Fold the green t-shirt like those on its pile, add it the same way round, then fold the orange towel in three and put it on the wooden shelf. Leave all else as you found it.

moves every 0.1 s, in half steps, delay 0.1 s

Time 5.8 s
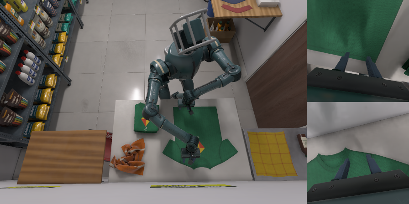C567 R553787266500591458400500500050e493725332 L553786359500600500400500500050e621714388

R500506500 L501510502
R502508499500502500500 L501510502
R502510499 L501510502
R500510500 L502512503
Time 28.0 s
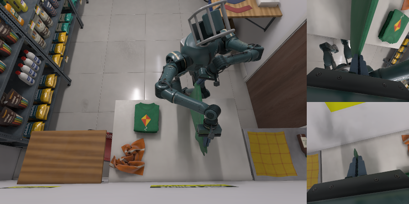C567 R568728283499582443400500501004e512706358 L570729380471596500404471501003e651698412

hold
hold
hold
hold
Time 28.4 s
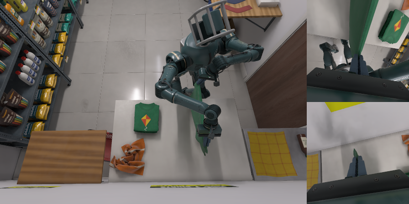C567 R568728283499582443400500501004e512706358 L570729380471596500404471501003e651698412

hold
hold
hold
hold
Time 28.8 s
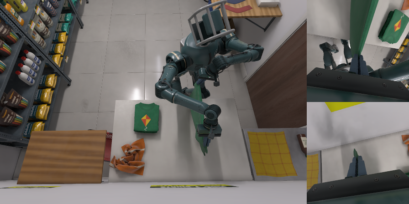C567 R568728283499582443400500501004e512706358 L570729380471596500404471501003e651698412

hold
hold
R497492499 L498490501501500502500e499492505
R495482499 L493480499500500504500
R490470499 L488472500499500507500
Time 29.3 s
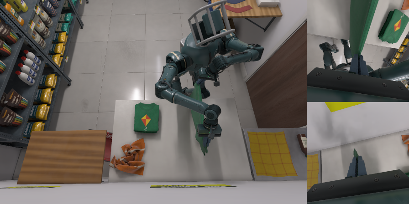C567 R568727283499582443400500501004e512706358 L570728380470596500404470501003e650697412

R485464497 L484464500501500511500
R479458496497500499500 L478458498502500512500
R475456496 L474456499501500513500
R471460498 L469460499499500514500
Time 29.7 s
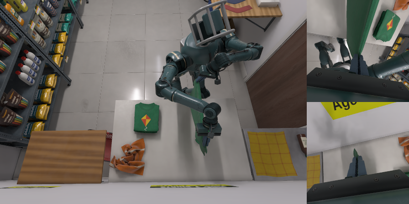C567 R565719283500581442400500501004e512703359 L566721380464593501407464500003e648696413

R469466499 L467466498499500514500
R465472499 L464472497502500515500
R462478498 L459476500502500515500
R457480497 L456478500500500516500e479498500
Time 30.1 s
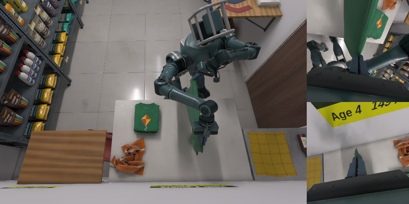C567 R558712282500581442400500501004e510702361 L559713379454589501411454500003e644696413

R453480499 L452482500500500516500e478498501
R455484498 L453486499500500516500
R460490498 L458490499501500513500
R468494497 L467494498500500509500
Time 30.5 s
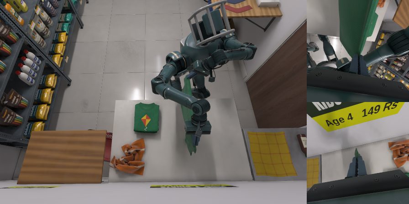C567 R548708282500581442400500501004e507702363 L549709379444583501417444500003e639696412

R477498499 L478498501499500507500
R488500500 L488498500
hold
hold
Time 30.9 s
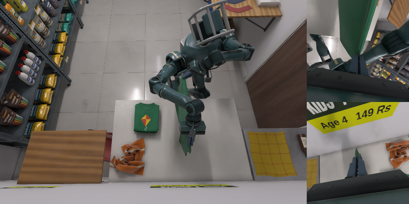C567 R543707282500581442400500501004e504702363 L543708379440580500420440500003e636697412

hold
hold
hold
hold
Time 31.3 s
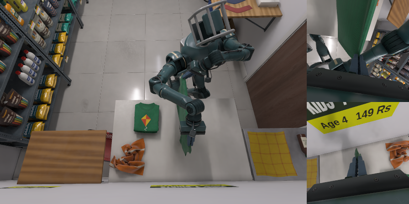C567 R543707282500581442400500501004e504702363 L543708379440580500420440500003e636697412

hold
hold
hold
hold
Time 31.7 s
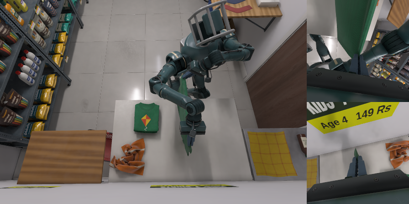C567 R543707282500581442400500501004e504702363 L543708379440580500420440500003e636697412

R507504501 L507504501
R514510501 L515510503501500497500
R523516501 L524516502500500496500
R529520502497498499500e499500498 L530522504499502494500
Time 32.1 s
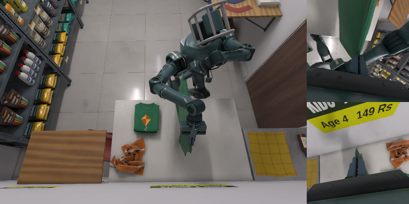C567 R544708282500581442400500501004e504703363 L545709379440580500420440500003e638697411

R536526503 L537528504501502493500
R540530505 L541530504501500493500
R541534504 L540532505501500493500
R540536505 L541536507501500493500
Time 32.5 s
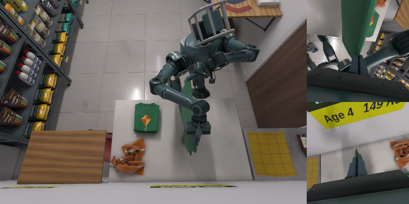C567 R552713283500580441400500500004e505703362 L553715380444583500417444501003e645698411

R537536504 L538536506501500493500e536506503
R537536504 L537536504501500493500
R537538504 L538538506501500493500
R536538503 L536538507501500493500
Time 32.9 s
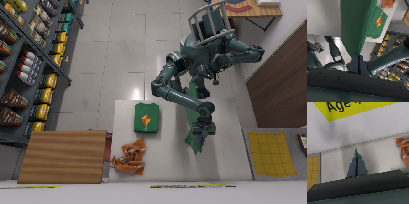C567 R560722284500581441400500500004e507705360 L561723381449586500414449501003e653701411

R532536503 L531534506501502493500
R525532504 L525530504501502493500
R518524504 L518524504
R513516502 L514518504501500497500
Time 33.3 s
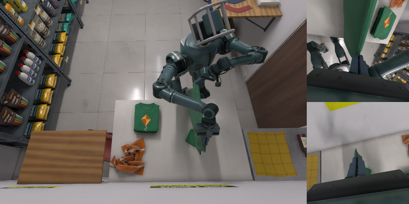C567 R567730285500581441400500500004e509707359 L568730382453588501412453501003e660703411

R507506501
L503502501
R500500500
hold
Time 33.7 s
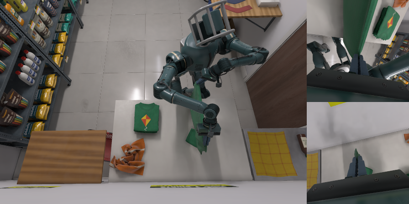C567 R569732285500581441400500500004e509707358 L570733382454589501411454501003e661704411

hold
hold
hold
hold
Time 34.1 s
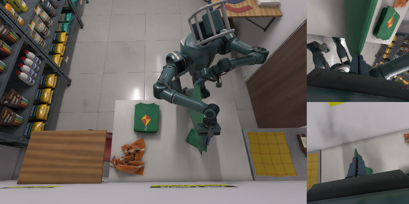C567 R569732285500581441400500500004e509708358 L570733382454589501411454501003e661704411

hold
hold
hold
hold
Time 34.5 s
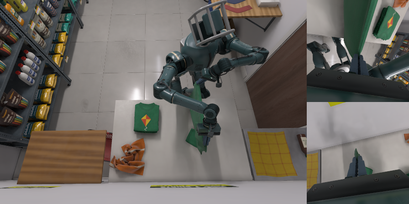C567 R569732285500581441400500500004e509708358 L570733382454589501411454501003e661704411

hold
hold
hold
R507504501 L505504501
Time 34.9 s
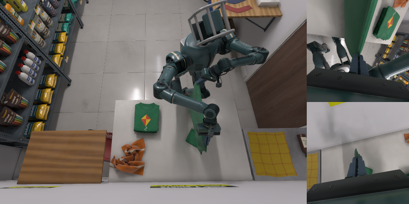C567 R569732285500581441400500500004e509708358 L570733382454589501411454501003e661704411

R514510501 L514508504499500498500
R524516502 L525516504
R532522505 L531522506501500497500
R540526505 L537526504e534506511
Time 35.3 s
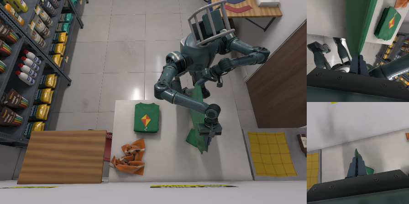C567 R572734286500581441400500500004e511708357 L573735383455589500411455501003e664705412

R542530506500502500500 L542528506501500497500e537508513
R542532506 L545530507501500497500
R543532503501500502500 L542532506501500497500
R540532502e533498493 L541532504501500497500
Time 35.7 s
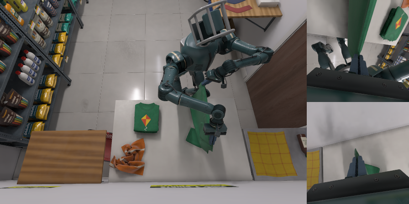C567 R581740287500581441400500501004e517708355 L582741384457590500410457501003e673708415

R540534502 L541534504
R541534504 L541534504
R540536502501500502500 L540534502
R539536501 L539536503
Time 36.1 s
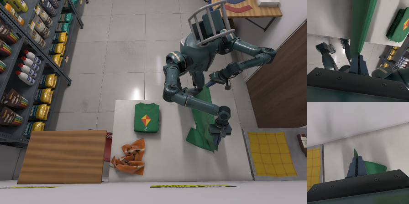C567 R590748288499581442400499501004e524709353 L591748385457590500410457501003e681713418

R539536501499500503500 L539536503
R538536502499500503500 L539538503
R539538503 L539538503
R539538501501500502500 L539538501e528516521
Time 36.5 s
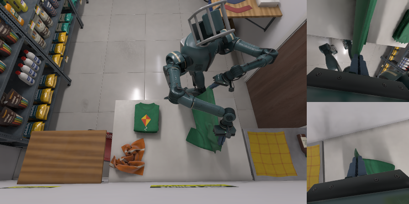C567 R599756289497581442400497501004e532712351 L600757386457590500410457501003e688719421

R539538501502500503500 L538536502e526516522
R538538502 L539538503
R538538502499498503500 L540538502
R538538502 L539538501
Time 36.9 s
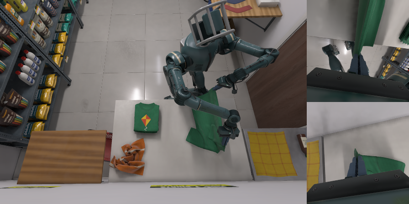C567 R608764289496582443400496501004e541715350 L608765386457590500410457501003e695724426

R539538501501500502500 L538538502
R538538499502500503500 L538538502
R538538502502500503500 L538538502501500502500
R537538500502500503500 L538538502
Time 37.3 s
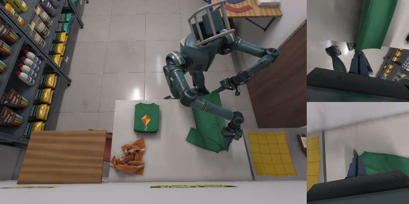C567 R616773289494582444400493501004e551720350 L617774386457590500410457501003e700730432

R537540500502500503500 L539538501
R537538500500500504500 L539536501499500503500
R538536499500500504500 L539536501
R541534500502500503500 L539534501501500502500
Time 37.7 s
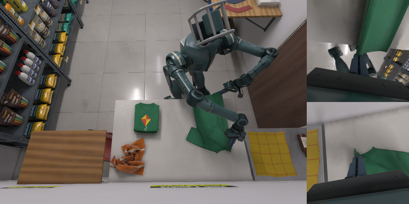C567 R624781289492583445400490501004e562726352 L625782387456590500410456501003e705736438

R541534500502500503500 L541532500501500502500e516514528
R538528499499500503500 L538526499e512506525
R536522498498500504500 L534520499501500502500
R527516499 L528514500501500502500
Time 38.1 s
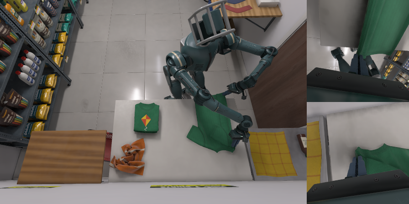C567 R633788289489583446401488501004e575734357 L634789387454589500411454501003e708739444

R519510501499500503500 L521510500
hold
R502502499 L503502501
hold
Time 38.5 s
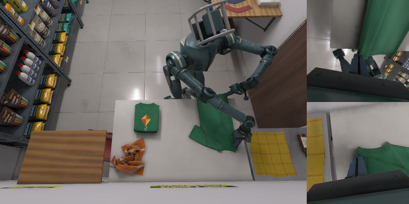C567 R638791290488583446401486501004e584739363 L638791387453588501412453500003e709741447

hold
hold
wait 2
R502498499502500499540 L502500499500500500540
R504498500501500497540 L504498500498500501540
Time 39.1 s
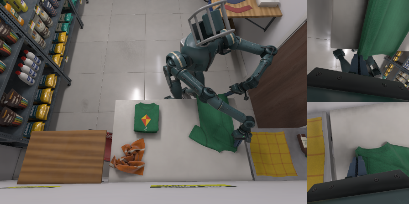C567 R638791289488583445401486501004e584739363 L639791387454589501411454500003e709741447

R505500501501500497538 L504498500498500501539
R504498502 L504500500
R505498501501500497500 L504500500
R505498501 L506500499
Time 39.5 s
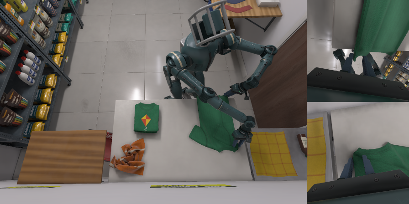C567 R638791289489584446401487501033e584739364 L640791387453588500412453501033e709741448

R505500501499498498500 L506498499
R505500501499498498500
R502498499501500497500 L502500499
L502500499
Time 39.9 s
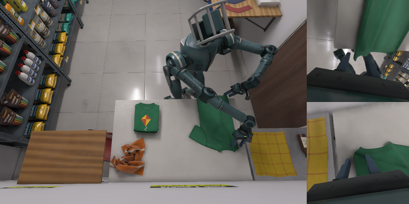C567 R640790290491584446401489500045e584738363 L641791386453588500412453501045e710741448

hold
hold
hold
R502488503 L506488499
R502472508502500499500 L512474500501500497500
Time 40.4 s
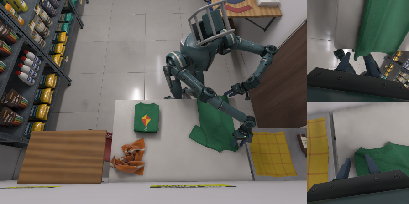C567 R640790290491584446401490500045e584738363 L641791386453588500412453501045e710741448

R501456511502500496500 L516460500501500493500
R501450513504502495500 L517450497500500491500
R498452517507502496500 L509452495501500490500
R492460518510500497500 L497462495500500488500
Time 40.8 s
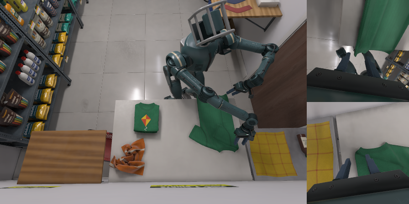C567 R640782292493585448400492501045e581732361 L644783386457590500410457501045e710737449

R471470519511500496500 L478470494500500488500
R452476521510500494500 L462476494500500488500
R434478521510502494500 L445478492499500487500e471464452
R422482521511502496500 L435482491499500487500
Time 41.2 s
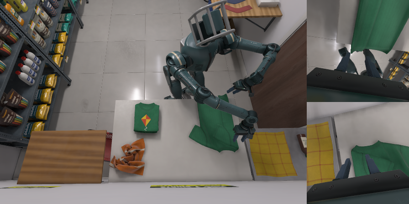C567 R634774296496589454400495500045e570725356 L640775385465594500406465500045e707731443

R414486519511500496500 L431486491499500487500
R411490518511500496500 L429490492500500488500
R416494518511500496500 L432492493500500488500
R422498517512500498500 L436496493500500488500
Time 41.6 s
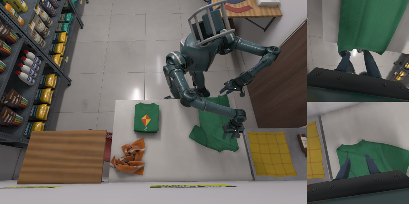C567 R616771301499592461400499501045e547720350 L625772383475597500403475501045e697724430

R428502516511500499500 L442502491499500489500e447474456
R430506515509500500500 L445504492499500489500
R430510515510502501500 L444508495500500491500
R430514515510502501500e440500509 L442512496500500491500
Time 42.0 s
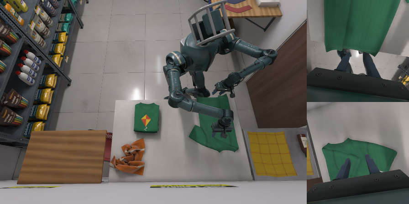C567 R599771304500595468400500500045e530720349 L611772381484599500401484501045e685719419

R432518514507500501500 L443514493500500491500
R432520514509500500500 L443518493500500491500
R429526513510500501500 L444522495499500489500
R431530512510500501500 L444524495499500489500
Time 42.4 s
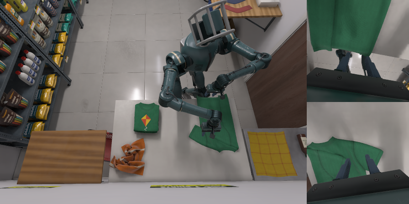C567 R584775307500597475400500501045e515721351 L599775380491600500400491500045e672717411

R437530511507500501500 L450524496500500491500
R447526507507500501500 L457524497499500494500
R462520506 L468520497500500496500e461502488
R474514503503500501500 L478514498501500497500e471496494
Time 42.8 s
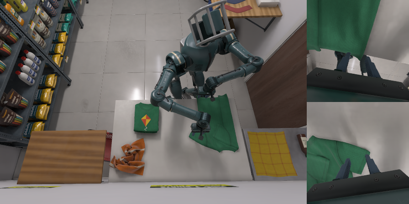C567 R570781309500598481400500501045e504725354 L588781379498600500400498500045e659718405

R487508501 L488506500e485498497
hold
L500500500
hold
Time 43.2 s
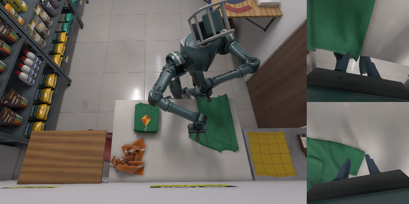C567 R566783310499598482400500501045e501726355 L585783378500600500400500500045e655718404

R500500500 L500502500
R500504500 L500506500
R502508499 L500510500
R502510499 L499510498
R502510499502500499500 L499510498499500498500
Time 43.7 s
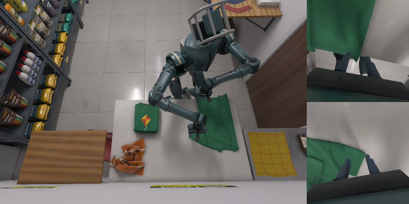C567 R567784309499598482400500501045e501727355 L584784378499600500400499500045e655718404

R500512500 L500512500
R502512499 L500512500
R502510499 L500510500
R502508499 L500510500
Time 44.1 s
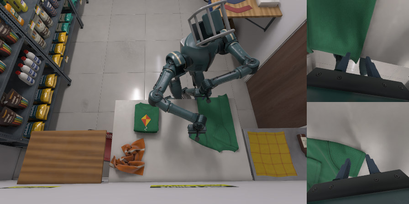C567 R567786309500599483400500501045e502728355 L584786378500600500400500500045e654719403

R502510499 L500512500
R502512499 L500512500
R502510499 L500512500
R502510499 L498510501
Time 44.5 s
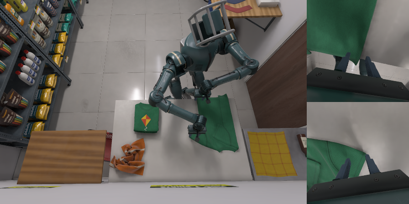C567 R567789309500598483400500501045e502728354 L584789378500600500400500500045e654721403

R502510499 L498510501
R501510497 L499512498
R501510497 L499512498
R500510500 L500510500
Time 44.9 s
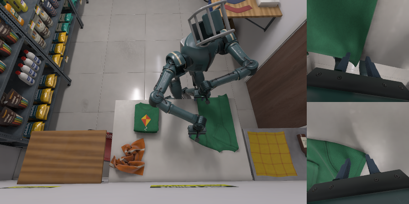C567 R568791309500598483400500501045e503729354 L584791378500600500400500500045e654722402

R501510502 L500510500
R502508499 L500510500
R502504499
hold
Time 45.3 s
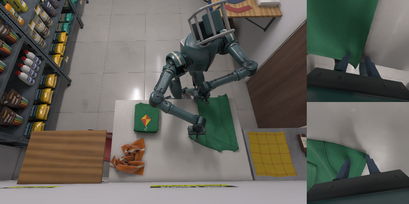C567 R568793309500598483400500501045e503730354 L584794378500600500400500500045e654723402

hold
R500502500 L500500500
R500504500 L500502500
R499506498 L500506500
R499506498 L500506500
